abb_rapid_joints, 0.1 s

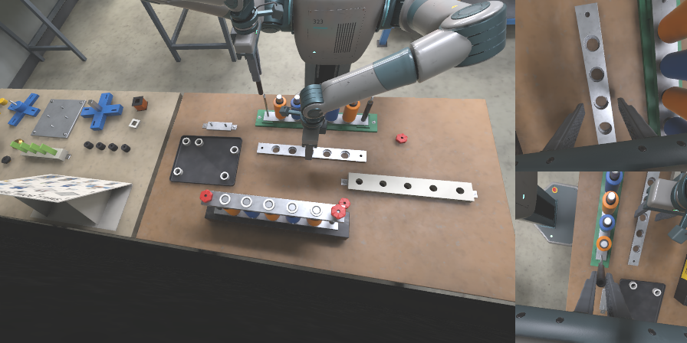R joints 144 48 -106 123 -47 93 -20, 396 -233 251, 0 0 -100, 100 1 0, 17. L joints 120 7 -116 99 -62 66 -11, 539 -45 47, 0 -1 -100, -100 0 0, 68. Torso joints 511. Base. Camera 964 -33 844, -36 -21 -91, -17 97 -16
T_ROB_R: MoveAbsJ [144.3,48.5,-106.2,123.2,-47.5,93.2,-20.0], vmax, fine, tool0;
T_ROB_R: g_MoveTo 17.4;
T_ROB_L: MoveAbsJ [119.9,7.1,-115.7,99.3,-61.7,66.1,-10.7], vmax, fine, tool0;
T_ROB_L: g_MoveTo 68.3;
Set_torso [510.5];
Set_base [0.0,0.0,0.0];

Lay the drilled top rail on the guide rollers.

T_ROB_R: MoveAbsJ [144.1,47.9,-106.1,123.1,-47.4,92.8,-19.7], vmax, fine, tool0;
T_ROB_R: g_MoveTo 0.4;
T_ROB_L: MoveAbsJ [119.4,6.6,-116.4,99.4,-62.5,65.6,-10.2], vmax, fine, tool0;
Set_base [-0.2,-0.2,0.0];
